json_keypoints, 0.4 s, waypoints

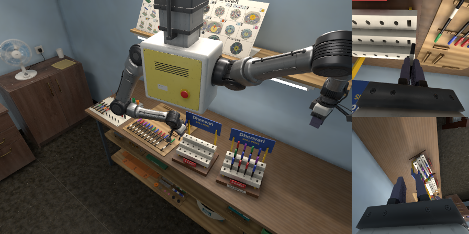R 130 -590 533, 0 0 -100, -94 33 0, 24. L 120 60 191, 38 -11 -92, 25 97 -1, 8. Base. Camera -807 -414 1171, 68 37 -63, 48 -88 -1
{"right": {"points": [129.8, -590.7, 652.8, 150.9, -597.7, 532.8, 109.1, -583.2, 532.8]}, "left": {"points": [73.6, 73.2, 301.0, 123.3, 73.5, 190.9, 116.3, 46.4, 191.2]}, "base": [0.0, 0.0, 0.000]}

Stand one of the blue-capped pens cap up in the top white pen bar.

{"right": {"points": [129.8, -590.8, 653.0, 151.0, -597.9, 533.0, 109.1, -583.4, 533.0]}, "left": {"points": [42.4, -61.8, 278.2, 136.8, -76.0, 204.3, 129.7, -100.5, 204.4]}}
